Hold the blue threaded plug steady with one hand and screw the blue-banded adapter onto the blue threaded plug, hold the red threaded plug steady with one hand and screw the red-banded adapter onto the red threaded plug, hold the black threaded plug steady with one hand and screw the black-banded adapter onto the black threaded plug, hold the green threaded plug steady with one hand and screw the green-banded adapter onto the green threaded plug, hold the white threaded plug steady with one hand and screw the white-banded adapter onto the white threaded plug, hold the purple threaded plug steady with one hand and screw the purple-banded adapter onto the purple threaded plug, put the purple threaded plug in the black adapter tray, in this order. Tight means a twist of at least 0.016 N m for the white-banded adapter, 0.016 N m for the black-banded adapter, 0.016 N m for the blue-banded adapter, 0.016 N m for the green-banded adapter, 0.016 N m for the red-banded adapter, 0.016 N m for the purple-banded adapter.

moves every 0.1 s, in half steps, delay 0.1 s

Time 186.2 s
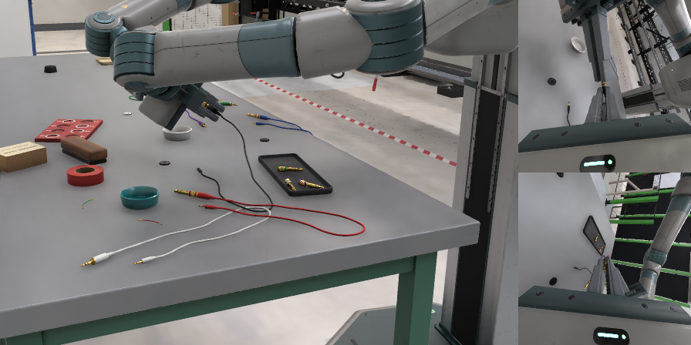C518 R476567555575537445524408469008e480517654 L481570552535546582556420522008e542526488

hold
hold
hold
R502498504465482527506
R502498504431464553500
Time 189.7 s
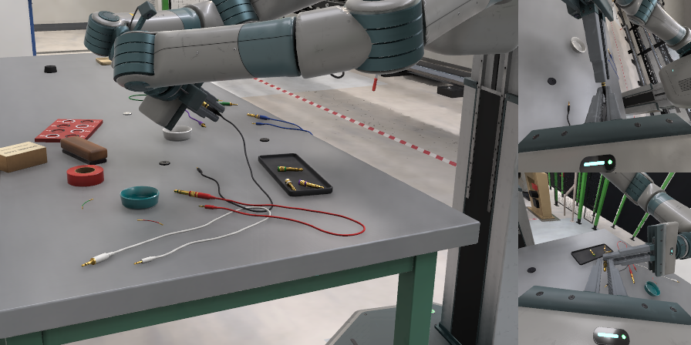C518 R476567555574538445447482417008e486538654 L481570552535546581556420522008e542526488

hold
hold
R503496502519510486500
R502496504551526462500
R502498504581542439500
R502498504597550425500
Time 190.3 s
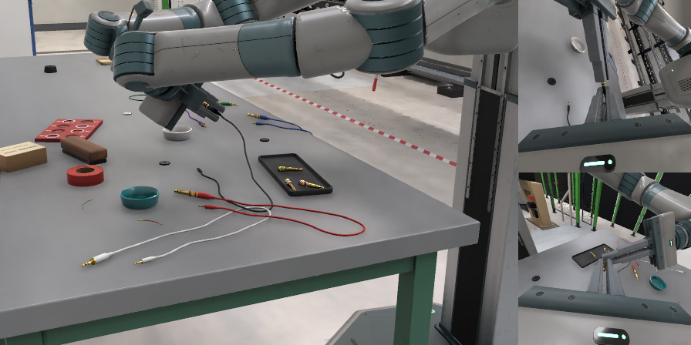C518 R476567555574538445440502420009e485537654 L481570552535546581556420522008e542526488

R504498505603554420500
R504498505606554419500
R504498505606554419500
R502496504605554421500e492474494
R503496502605554421500
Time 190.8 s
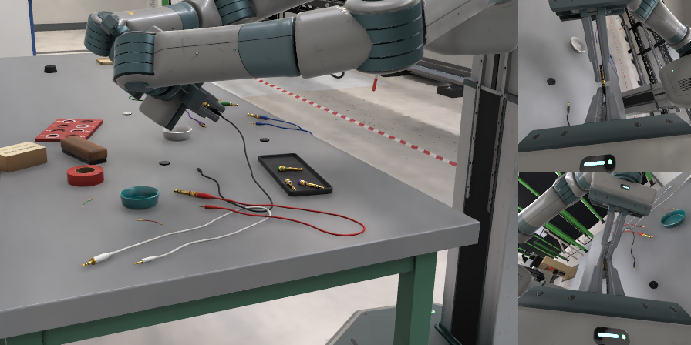C518 R476567555574538445448585488009e484534655 L481570553535546581556420521008e542526488

R504496505605554421500
R504496505606554419500
R504498505606554419500
R504498505606552419500
R503496502605552421500
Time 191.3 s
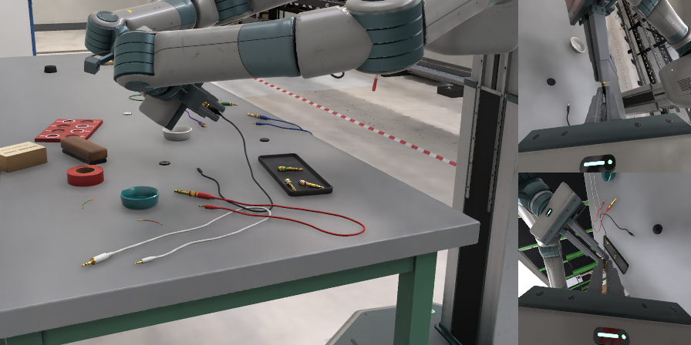C518 R476567555574538445503580559009e482530656 L481570553535546581556420521008e542526488

R503496502605552421500
R505496503605554421500
R504496505606554419500
R504496505606554419500
R504496505606554419500
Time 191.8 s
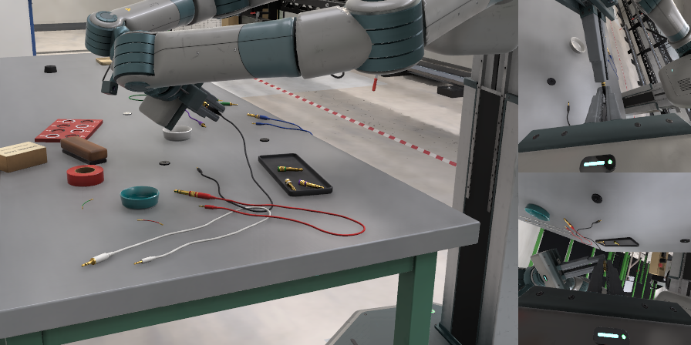C518 R476567555574538445562491578009e481525656 L481570552535546582556420521008e542526488

R503496502605554421500
R504496505605554421497
R504498505605552418507
R504496505605554418500
R502498504605554418500e499476476
